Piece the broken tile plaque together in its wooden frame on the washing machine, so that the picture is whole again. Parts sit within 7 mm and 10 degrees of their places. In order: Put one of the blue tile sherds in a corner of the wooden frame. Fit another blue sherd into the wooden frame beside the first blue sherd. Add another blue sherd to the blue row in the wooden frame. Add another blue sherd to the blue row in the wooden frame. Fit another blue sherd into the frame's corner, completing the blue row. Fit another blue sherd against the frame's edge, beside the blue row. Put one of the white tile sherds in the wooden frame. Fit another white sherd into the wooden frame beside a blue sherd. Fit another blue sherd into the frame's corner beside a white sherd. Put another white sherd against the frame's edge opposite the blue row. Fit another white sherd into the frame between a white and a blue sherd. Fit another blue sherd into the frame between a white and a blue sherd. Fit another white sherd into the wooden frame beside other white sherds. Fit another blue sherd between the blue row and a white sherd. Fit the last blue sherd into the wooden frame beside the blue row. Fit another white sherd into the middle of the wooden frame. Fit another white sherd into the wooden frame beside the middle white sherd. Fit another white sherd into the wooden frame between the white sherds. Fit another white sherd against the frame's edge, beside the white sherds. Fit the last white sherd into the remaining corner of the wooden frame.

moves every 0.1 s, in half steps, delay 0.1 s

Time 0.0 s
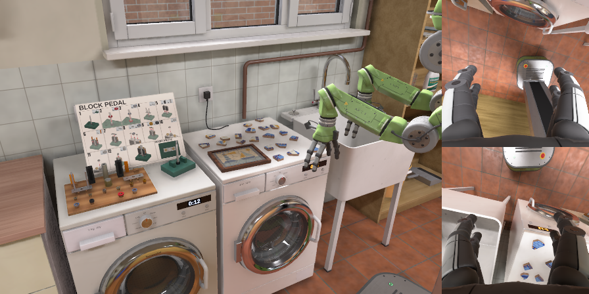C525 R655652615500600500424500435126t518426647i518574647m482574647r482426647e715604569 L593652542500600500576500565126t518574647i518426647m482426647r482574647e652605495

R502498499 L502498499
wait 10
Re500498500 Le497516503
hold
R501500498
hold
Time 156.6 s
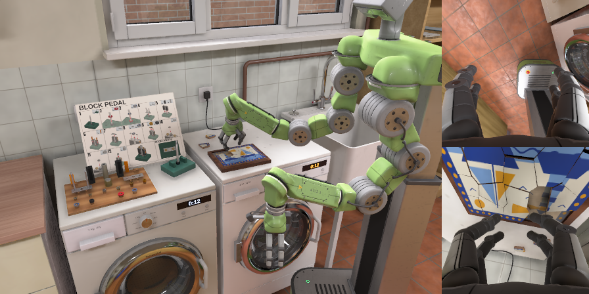C525 R509670627498591541413519455050t518467647i518533647m482531647r482468647e580642589 L539696473500600500506500600126t518574647i518426647m482426647r482574647e613652483

R438496626494486513500
R437500628494486513500
R439508628496484515500m500501500
R440514625496484515500
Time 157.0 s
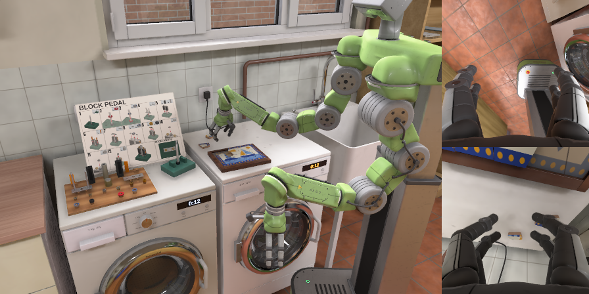C525 R495670652488592536416511446056t518463647i518536647m482536647r482464647e570638602 L538696473500600500506500600126t518574647i518426647m482426647r482574647e613652483

R446516614496486513500
R452516597497490512500
R468512564497492510500
R485504533
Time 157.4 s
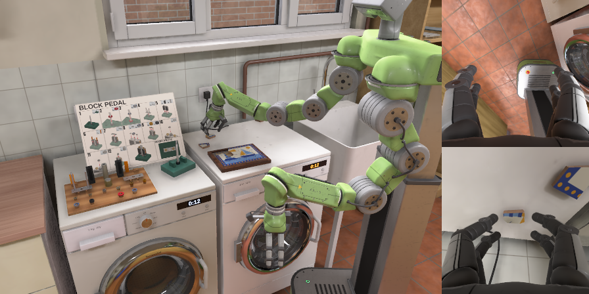C525 R483674675478592531421502439057t518463647i518536647m482536647r482464647e562629616 L539696473500600500506500600126t518574647i518426647m482426647r482574647e613652483

R495500511
R500498500
hold
hold
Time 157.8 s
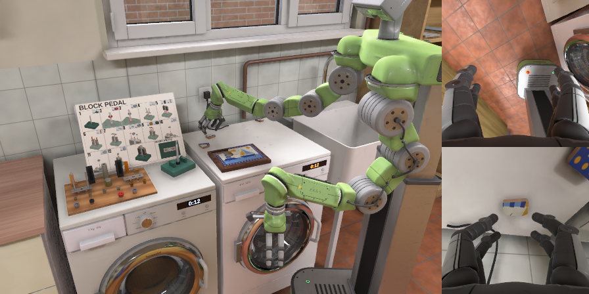C525 R481675679475592530422500437057t518463647i518536647m482536647r482464647e561626619 L539696473500600500506500600126t518574647i518426647m482426647r482574647e613652483

hold
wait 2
R501498496
hold
hold
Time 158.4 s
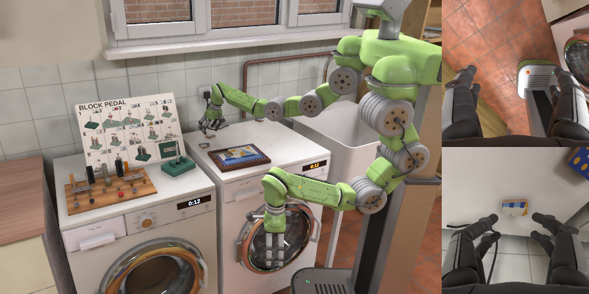C525 R481675679475592530422500437057t518463647i518536647m482536647r482464647e561626619 L539696473500600500506500600126t518574647i518426647m482426647r482574647e613652483

hold
R502508499
R502518499
R504526499
R502522499t500503500i500497500m500497500r500503500
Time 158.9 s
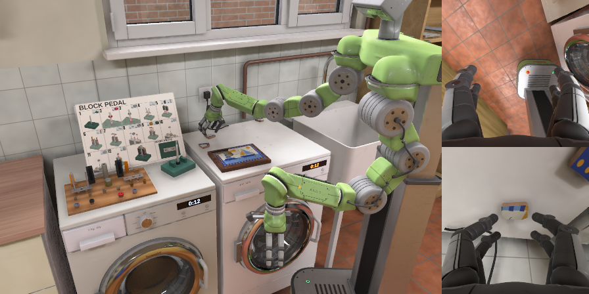C525 R481678679475592530422500437057t518463647i518536647m482536647r482464647e561627619 L539696473500600500506500600126t518574647i518426647m482426647r482574647e613652483

R502518499t500509500i500491500m500492500r500508500
R501510498498500499500t500513500i500488500m500488500r500512500
Rt500513500i500488500m500488500r500512500
R504502499502500501500t500502499i500498499
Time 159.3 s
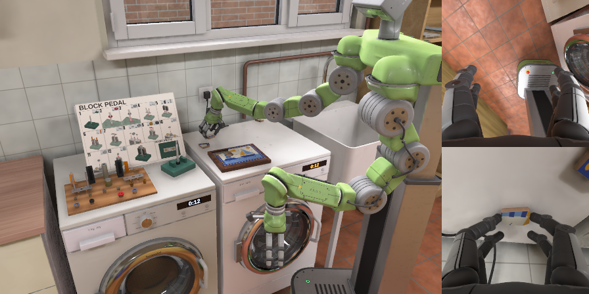C525 R480681679476592530422499437044t518471648i518531648m482526647r482474647e561627619 L539696473500600500506500600126t518574647i518426647m482426647r482574647e613652483

Rt501506497i500490497m500496498r500505498
R503502497t501511496i500482495m500490496r500510496
R502498499t500515495i500476493m500486494r500514494
R502490499
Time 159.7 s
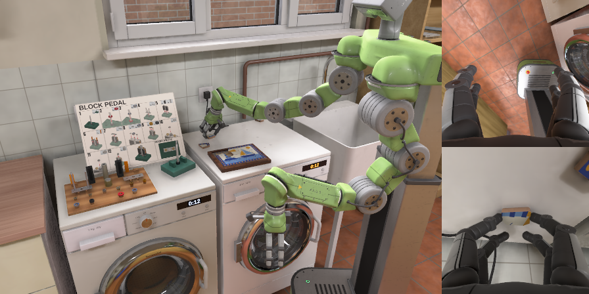C525 R481681679475592530422500437043t519472647i518531646m482518644r482482644e562628619 L539696473500600500506500600126t518574647i518426647m482426647r482574647e613652483

R503472497500502500500t500517495i500475493m500492497r500508497
R505456491500506500500t500512497i500482496m500502502r500498502
R512452472501520498500t500509499i500487498m500509504r500491504
R519456453501534496500
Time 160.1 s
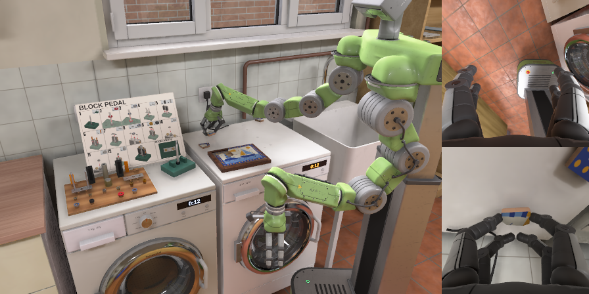C525 R481675678476592531420500440042t518472646i518531647m482510642r482490642e561627619 L538696473500600500506500600126t518574647i518426647m482426647r482574647e613652483

R528470431502552494500t500510498i500485497m500504501r500496501
R534484416502566492500t500512497i500482496m500498499r500502499
R538496407501574490500t500513496i500480495m500495498r500505498
R538498407501574490500t500515496i500478494m500494498r500506498
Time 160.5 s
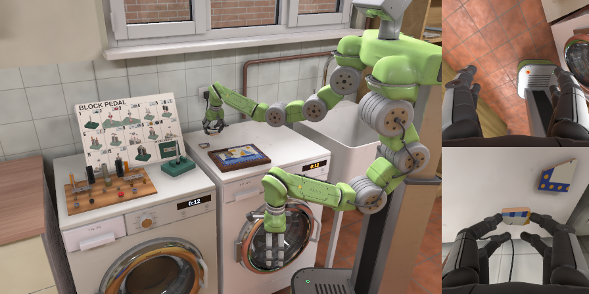C525 R488670664493592538404503474042t518472647i518531647m482515644r482485644e561630610 L539696473500600500506500600126t518574647i518426647m482426647r482574647e613652483

R538500407498574491500t500516495i500476493m500493498r500507498
R539500405496576491500t500517495i501475493r500506498
R539498405496576491500
R539498405496576493500i501476493r500501499
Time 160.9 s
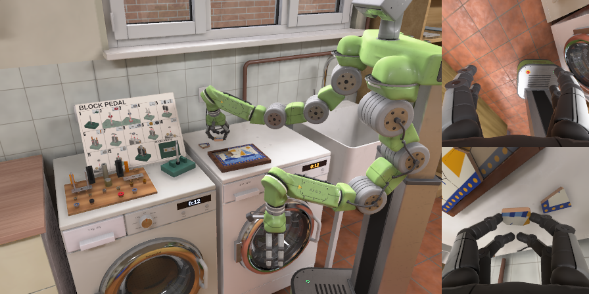C525 R496670645518592534404509525042t518473647i518531647m482509642r482492641e558628602 L538696473500600500506500600126t518574647i518426647m482426647r482574647e613652483

R539500403494574492500
R539502405493574494500
R537504413493568494500
R534504424493558496500
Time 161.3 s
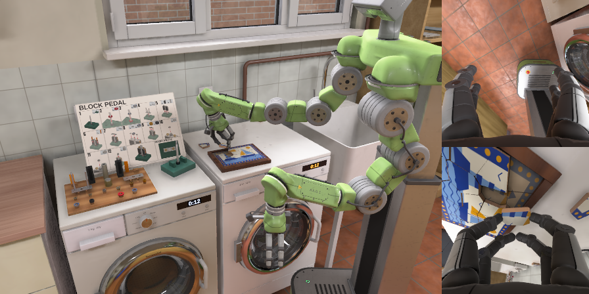C525 R504671626535592517429514569042t518473647i518531647m482508641r482492641e557621597 L538696473500600500506500600126t518574647i518426647m482426647r482574647e613652483

R524506451495540496500
R514506473497522497500
R507504490t500514496i501479494m500503501r500497501
R503500497498502499500t500510497i501485496m500508502r500492503
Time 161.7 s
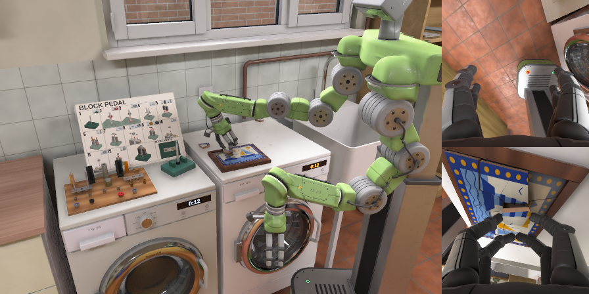C525 R508672617540592506448517583042t518473647i518531647m482508641r482492641e559614596 L539696473500600500506500600126t518574647i518426647m482426647r482574647e613652483

R502500499t500508498i501487497m500510503r500490504
Ri501487497
Ri501487497r500496501
Ri501487497
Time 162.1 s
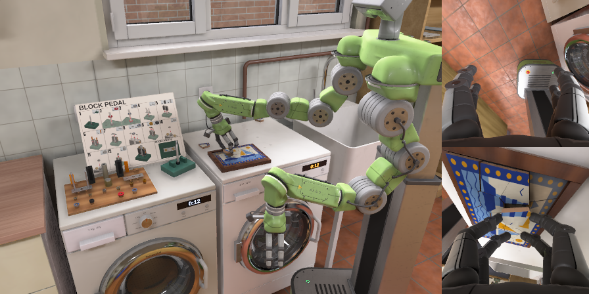C525 R508672617540592505448518584043t518472647i518531647m482517644r482483645e558614596 L539696473500600500506500600126t518574647i518426647m482426647r482574647e613652483

Ri501487497
Ri501487497
Ri501486497
R504498501i501486497
Ri501487497
Ri501487497
Ri501487497
Ri502486497
Ri502486497
Ri502487497
Ri502487497
Ri502487497
Ri502486497
Ri502486497
Ri502487497
Ri502487497
Ri502487497
Ri502486497
Ri502486497
Ri502487497
Ri502487497
R502502499i502487497
R502506499i502486497
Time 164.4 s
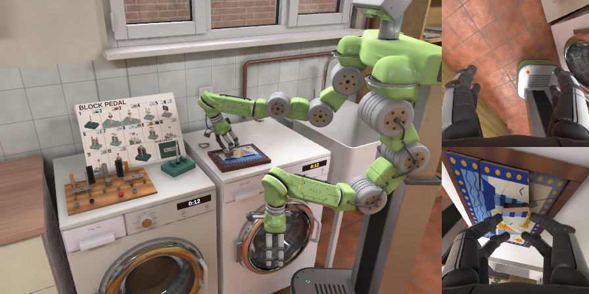C525 R508672617540592505448518584043t518472647i518531647m482518644r482482644e559614596 L539696473500600500506500600126t518574647i518426647m482426647r482574647e613652483

R502510499i502486497
R502510501502500501500i502487497
R502512501i502487497
R502510499i502487497
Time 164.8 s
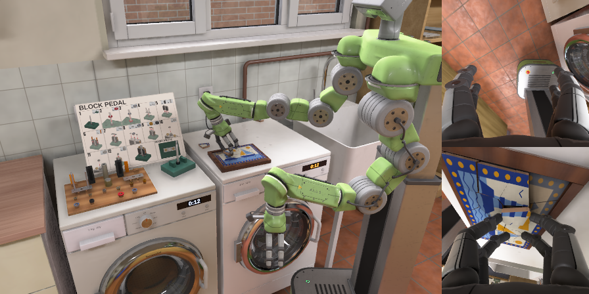C525 R508674617540592505448518584043t518472647i518531647m482518644r482482644e559616596 L539696473500600500506500600126t518574647i518426647m482426647r482574647e613652483

R502506499i502486497
Ri502486497
R502500499i502487497
R502500499t500505499i501492499
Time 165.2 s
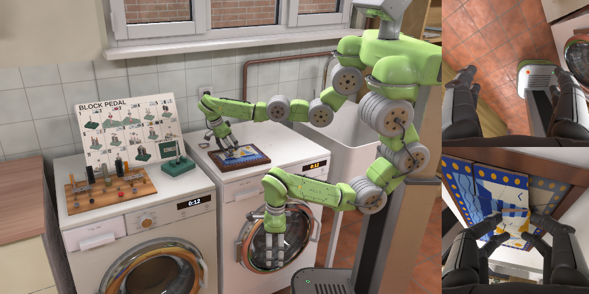C525 R508676617540592506448517584043t518472647i518531647m482518644r482482644e559618596 L538696473500600500506500600126t518574647i518426647m482426647r482574647e613652483

R502500499501500498500t500501500i500499500
R502498499t500499500i500501500m500501500r500499500
Rt500498500i500501500m500502500r500498500
R502496499t500498500i500502500m500503500r500497500
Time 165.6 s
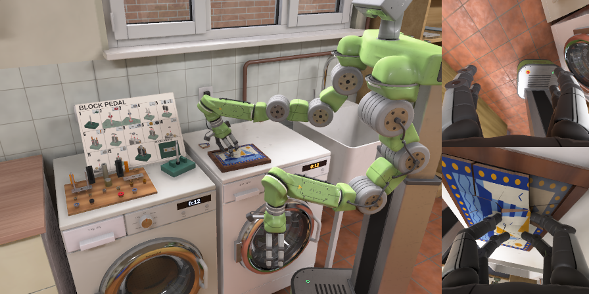C525 R508676617541591506448518584046t518470647i518532647m482518644r482482644e558617596 L539696473500600500506500600126t518574647i518426647m482426647r482574647e613652483

R502494501t500498500i500503500m500504500r500496500
R501488502t500493499i500508499m500513501r500487501
R502478507500498500500i500506500m500514502r500486502
R505472526502494501500t500499500i500501500m500509502r500491502
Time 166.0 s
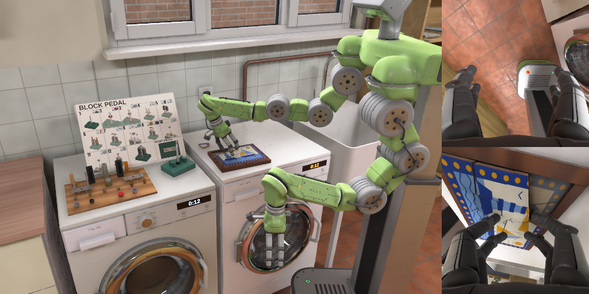C525 R508675617541591506448518584055t518465647i518537647m482526645r482474645e558617596 L538696473500600500506500600126t518574647i518426647m482426647r482574647e613652483

R512472560504488499500t500497500i500504500m500510501r500490501
R521476597507482498500i500502500
R531484627507474496500i500501500e509492542 Le498502499
R539492644509470496500e519506545
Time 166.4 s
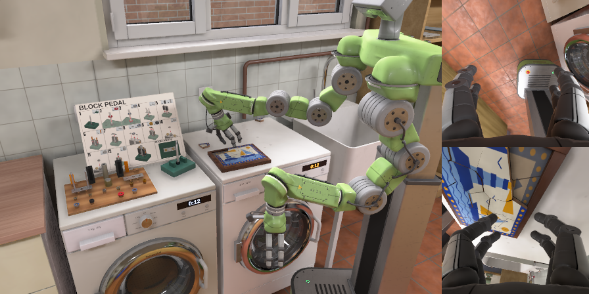C525 R510670631541590513440515579062t518462647i518540647m482537647r482463646e559613600 L539696473500600500506500600126t518574647i518426647m482426647r482574647e613652483

R545496650511466497500e525516544
R548498648513466497500e530522542
R551496645513466499500 Le498496499
R554496642513466499500
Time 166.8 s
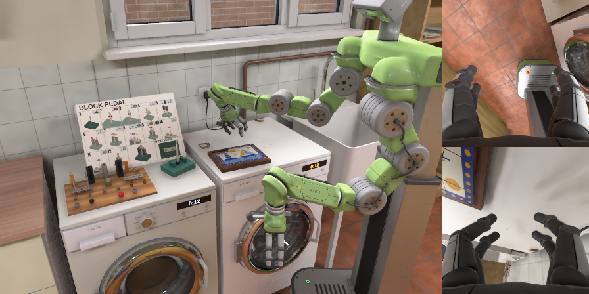C525 R519669663538588528424512564062t518461647i518540647m482539646r482461646e563615609 L539696473500600500506500600126t518574647i518426647m482426647r482574647e613653483

R557498636513466499500
R560500633513466499500
R563498632512466501500
R568500629513468504500
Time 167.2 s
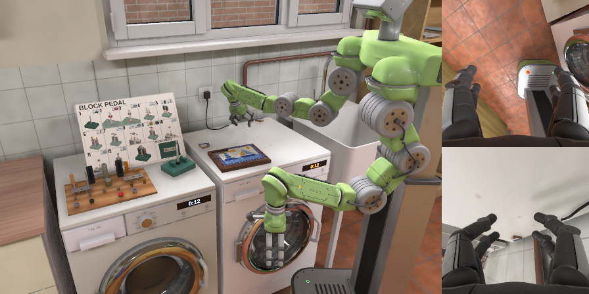C525 R529669691530586542411508545062t518461647i518540647m482539646r482461646e571621617 L539696473500600500506500600126t518574647i518426647m482426647r482574647e613652483

R571504626513468504500
R572508620513466504500
R575514618513466504500e554522532
R574518608512468503500
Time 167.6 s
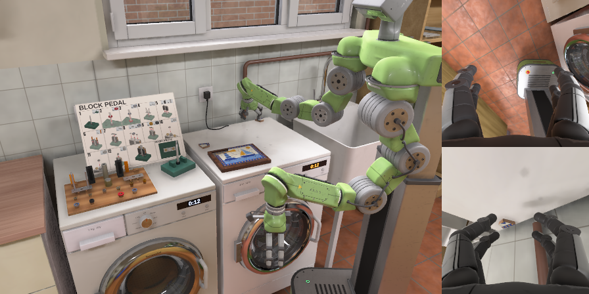C525 R543670718517582554403504524062t518461647i518540647m482539646r482461646e581627625 L539696473500600500506500600126t518574647i518426647m482426647r482574647e613652483

R570516592509472505500
R557512570509478505500
R539506540507486504500
R521502514
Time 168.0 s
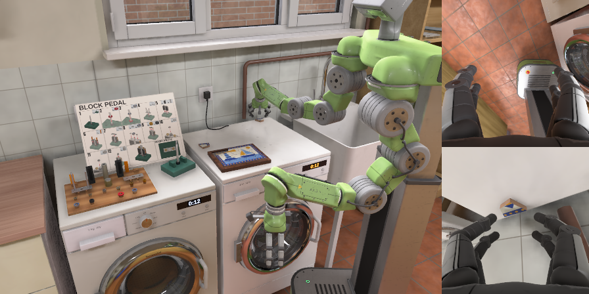C525 R555674736505579561400500507062t518461647i518540647m482539646r482461646e590629631 L539696473500600500506500600126t518574647i518426647m482426647r482574647e613652483

R508500502
R502498499502498501500
hold
R502498499500500500500
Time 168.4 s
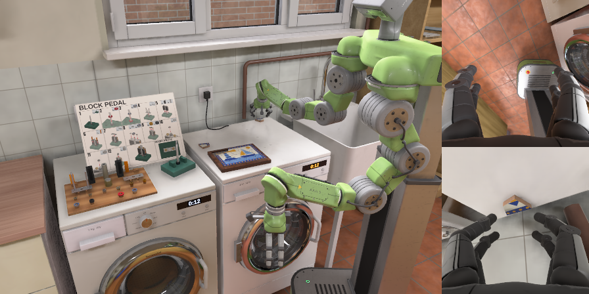C525 R556674737503579562400500505062t518461647i518540647m482539646r482461646e592630631 L538696473500600500506500600126t518574647i518426647m482426647r482574647e613652483

hold
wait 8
R501496496
hold
hold
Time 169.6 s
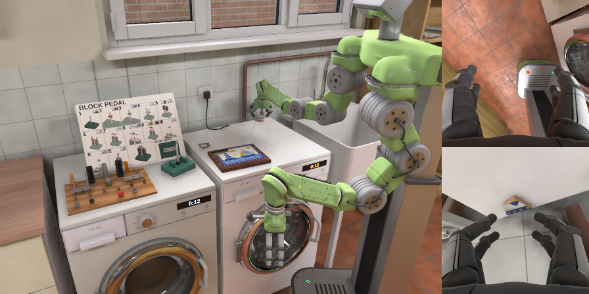C525 R556674737503579562400500505062t518461647i518540647m482539646r482461646e592630631 L539696473500600500506500600126t518574647i518426647m482426647r482574647e613652483

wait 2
R499502502
R496506505
R496514507
R496518507500498500500
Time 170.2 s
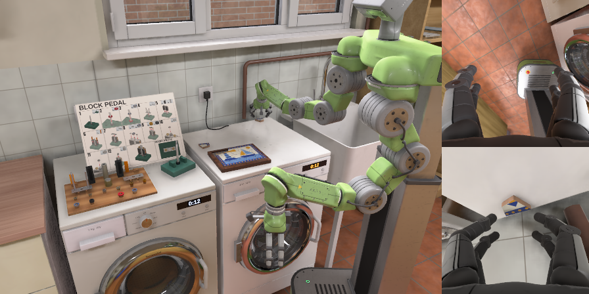C525 R556675738503579562400500505062t518461647i518540647m482539646r482461646e592630632 L539696473500600500506500600126t518574647i518426647m482426647r482574647e613652483

R497522503
R499518502t500503500i500497500m500497500r500503500
R501516498t500509500i500492500m500492500r500508500
R502506499499500502500t500512500i500488500m500488500r500512500
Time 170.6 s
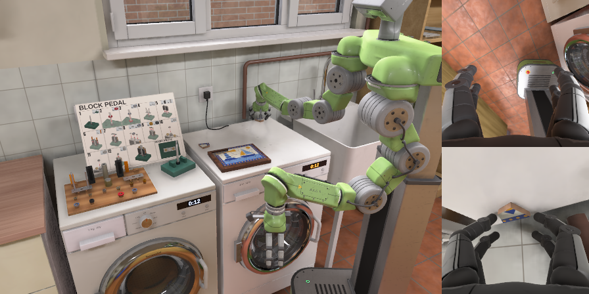C525 R555680739503579561400500505060t518463647i518538647m482538646r482462646e591631633 L539696473500600500506500600126t518574647i518426647m482426647r482574647e613652483

Rt500512500i500488500m500488500r500512500
R503502497500500500500t500502500i500499500m500488500r500512500
Rt500505499i500491498m500496499r500504499
Rt500510497i500483496m500491497r500509497
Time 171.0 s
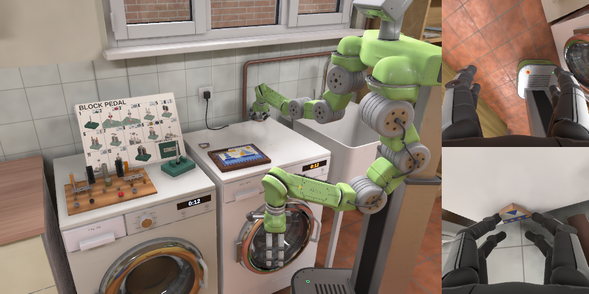C525 R555680739502579562400499505049t518470647i518535648m482524647r482476647e591631633 L539696473500600500506500600126t518574647i518426647m482426647r482574647e613652483

R502498499t500515495i500476493m500487494r500513494
R502492499i500477494
R500476494t500517495i500475494m500490497r500510497
R496458486t500515496i500479495m500498500r500502500
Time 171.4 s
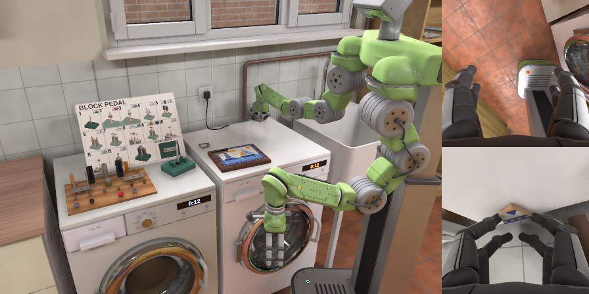C525 R555679739502579561400500505046t518471646i518533646m482512641r482488641e591631633 L538696473500600500506500600126t518574647i518426647m482426647r482574647e613652483

R483452464501500498500
R470458436m500502501r500498501
R452472406t500516496i500478495m500500501r500500501
R441486384501502498500t500517495i500476494m500498499r500502499
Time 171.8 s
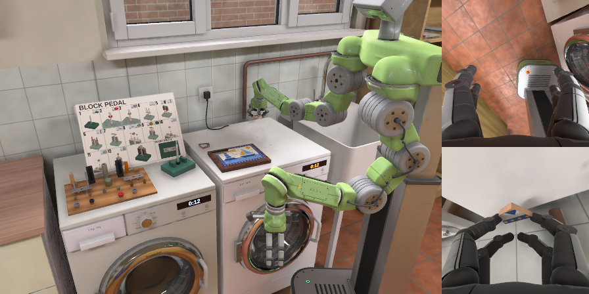C525 R551671730503579562400500504045t518471646i518533646m482511642r482489642e591631629 L539696473500600500506500600126t518574647i518426647m482426647r482574647e613652483

R436496372499502496500e487514428 Le500502500
R435498370m500498499r500502499
R432498371499500498500t500513497i500482495m500496499r500504499
R433500369499500498500t500512497m500495499r500505499
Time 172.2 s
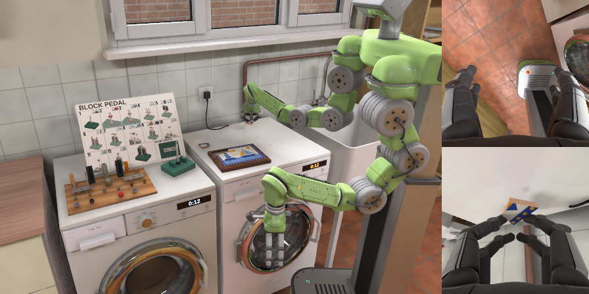C525 R538670704505579562400502505024t518480644i518520644m482509641r482491641e589635614 L538696473500600500506500600126t518574647i518426647m482426647r482574647e613652483

R433500369499502498500i500485496
R433500369499502498500t500512497i500484496m500496500r500504500
R432500371499502498500t500510498i500486497m500499501r500501501
R432498371499500498500t500507499i500490498m500502502r500498502
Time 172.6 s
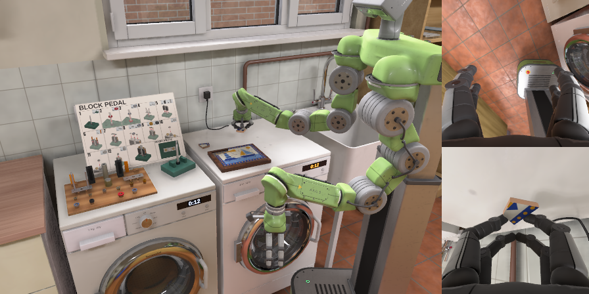C525 R524670678506579561400504506023t518482646i518521645m482507641r482493641e586636603 L539696473500600500506500600126t518574647i518426647m482426647r482574647e613652483

R433498369499500498500t501505498i500493498m500505502r500495502
R435500370499500498500t501504499i500495499m500507503r500493503
R435500370499502498500t500503499i500497499m500508502r500492502
R435502374497502497500t500502500i500498500m500507502r500493502
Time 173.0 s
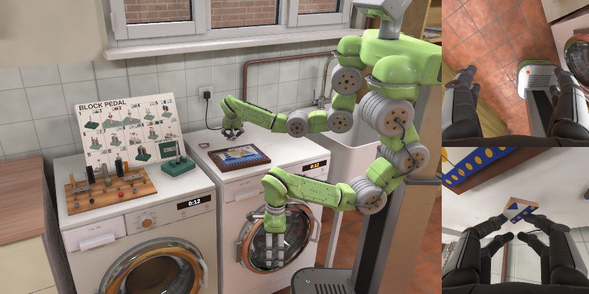C525 R511670652508579561400506506025t519481646i518522646m482512644r482488644e580635594 L539696473500600500506500600126t518574647i518426647m482426647r482574647e613652483

R440504386497500497500t500502499i500499500m500505501r500495501
R450506403499500498500t500501500m500504501r500496501
R469506433i500499500
R485504465
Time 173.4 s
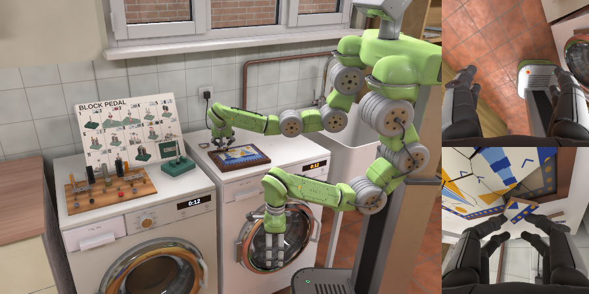C525 R499671629510579561401508507026t518480647i518523647m482518646r482482646e571631586 L538696473500600500506500600126t518574647i518426647m482426647r482574647e613652483

R497504489i500499500m500502501r500498501
R501502498t500501499
hold
Ri500499500
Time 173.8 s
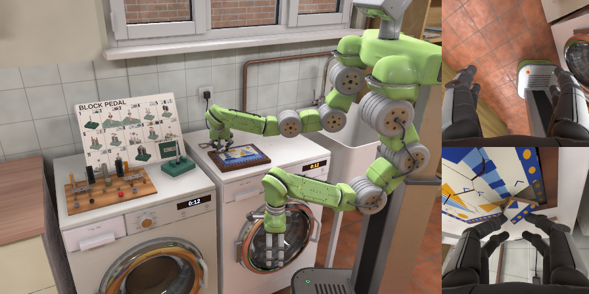C525 R498672627510579561401508507027t518480647i518523647m482520647r482480647e569631585 L539696473500600500506500600126t518574647i518426647m482426647r482574647e613652483

hold
hold
Ri501497499m500499499r500501499
hold
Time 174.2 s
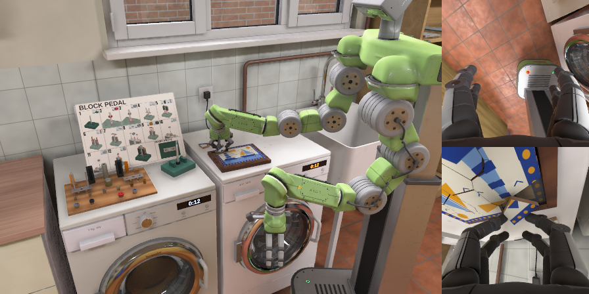C525 R498672627510579560401508507027t518480646i518524647m482520647r482480647e569631585 L538696473500600500506500600126t518574647i518426647m482426647r482574647e613652483

R504500501i501497499
Rt500503500i501495499m500498500r500502500
Rt500504499i501494498m500497499r500503499
R502498501i501495498
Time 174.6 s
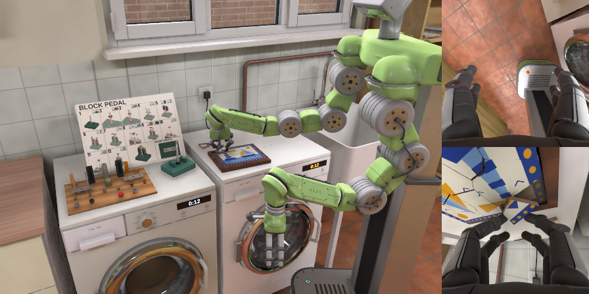C525 R498672627510579560401508507025t518480646i518522646m482518646r482482646e569631585 L539696473500600500506500600126t518574647i518426647m482426647r482574647e613652483

Rt500504499i501495499m500497500r500503500
Rt500503499i501497499m500500501r500500501
Rt500502500i501498500m500501501r500499501
Ri501498500m500502501r500498501
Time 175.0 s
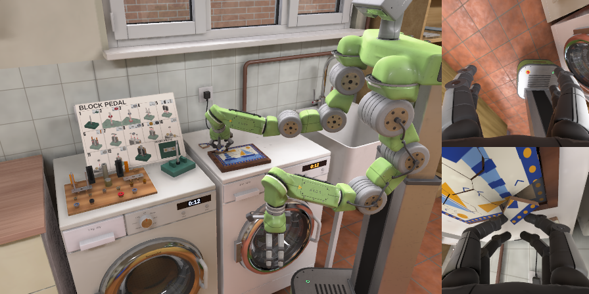C525 R498672627510579560401508507025t518481646i518522646m482516646r482484646e569631585 L538696473500600500506500600126t518574647i518426647m482426647r482574647e613652483

Rt500501500i501498500m500502500r500498500
Ri501498500r500498500
Ri501498500
Rm500501500
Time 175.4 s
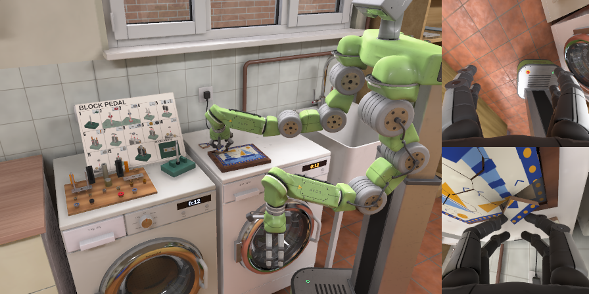C525 R498672627510579560401508507026t518481647i518523647m482518646r482482646e569631585 L538696473500600500506500600126t518574647i518426647m482426647r482574647e613652483

Ri501499499r500499500
hold
Rm500501500
hold
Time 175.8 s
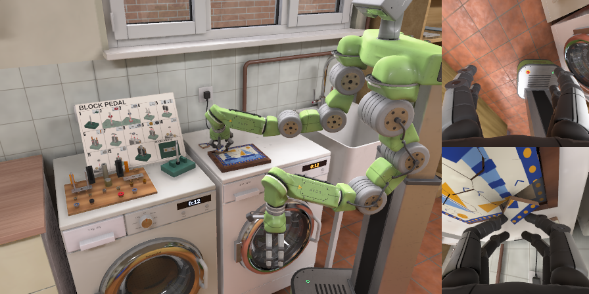C525 R498672627510579560401508507026t518481647i518523646m482519646r482481646e569631585 L538696473500600500506500600126t518574647i518426647m482426647r482574647e613652483

hold
R504498501498504499500
R506498502496510499500
R507496504496520499500
R509496507494526498500
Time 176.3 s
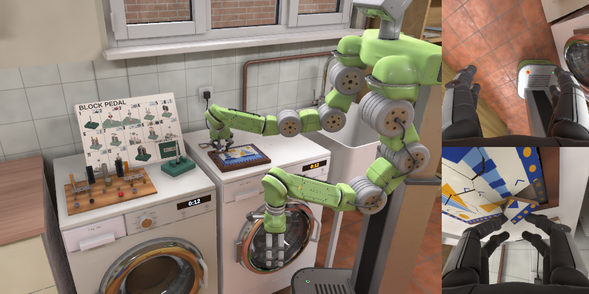C525 R499672627512580559401508510026t518481647i518523646m482519646r482481646e568630585 L539696473500600500506500600126t518574647i518426647m482426647r482574647e613652483

R510496507492532498500
R512496508490534499500
R512494508492534500500
R512496508492530500500
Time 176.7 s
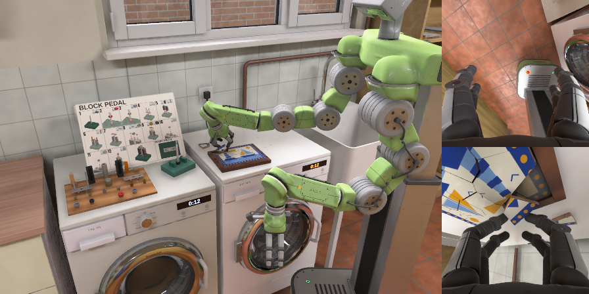C525 R501672628525582551405510530026t518481647i518523646m482519646r482481646e562625588 L538696473500600500506500600126t518574647i518426647m482426647r482574647e613652483

R510496503494522500500
R508496502496516501500
hold
hold
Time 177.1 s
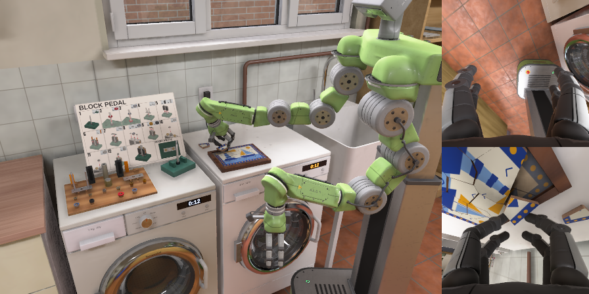C525 R503672629533584542412512545026t518481647i518523646m482519646r482481646e558621591 L538696473500600500506500600126t518574647i518426647m482426647r482574647e613652483

hold
hold
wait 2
R504500499495502503500
R504500501490502506500
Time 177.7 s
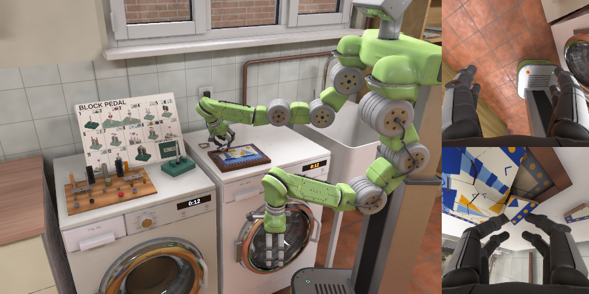C525 R503672629534584542412512546026t518481647i518523646m482519646r482481646e558621591 L539696473500600500506500600126t518574647i518426647m482426647r482574647e613652483

R504500501488502507500
R504502501490502506500
R504508499493502504500
R502512499
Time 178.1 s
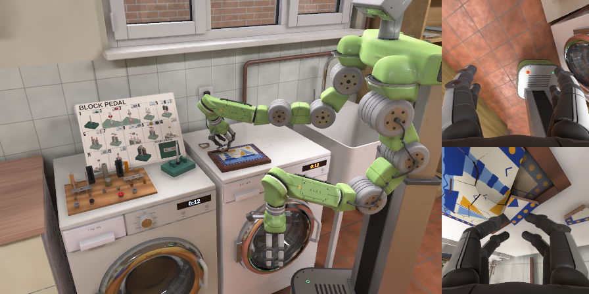C525 R503672629531588535412512546026t518481647i518523646m482519646r482481646e560621593 L539696473500600500506500600126t518574647i518426647m482426647r482574647e613652483

R502512499
R502508501
R502506501
R502502501
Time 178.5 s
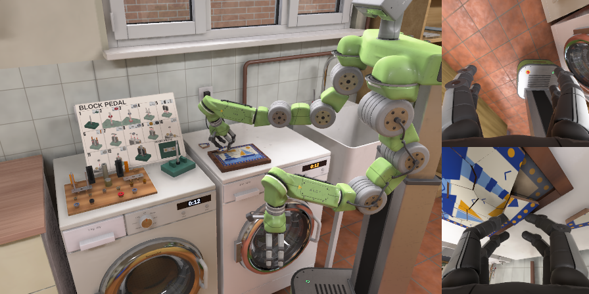C525 R503675629531589534412512547026t518481647i518523646m482519646r482481646e560623593 L538696473500600500506500600126t518574647i518426647m482426647r482574647e613652483

hold
R504500499i500499500
Rt500501500
Rt500499500i500501500
